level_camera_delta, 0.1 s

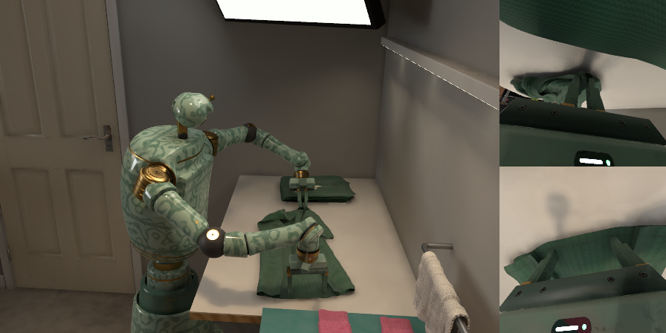R 174 873 1294, 0 100 0, -100 0 -3, 97. L 229 858 1928, 1 77 -64, 100 0 2, 15. Base. Camera 1708, 0 33 94, 100 1 0

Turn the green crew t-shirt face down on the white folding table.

R500503499500500500501 L501502502500500500500 B500500500
